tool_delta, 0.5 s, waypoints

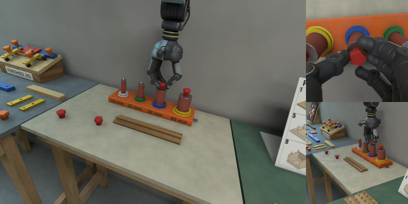R 71 245 609, 0 100 0, -90 0 45, 23, tips 0 -22 175, 30 9 173, 0 24 178, -30 8 173. Camera 384, 6 49 87, 99 -12 0

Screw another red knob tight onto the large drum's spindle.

R502502497500500604484t500525489i500499500m500481493r500499500
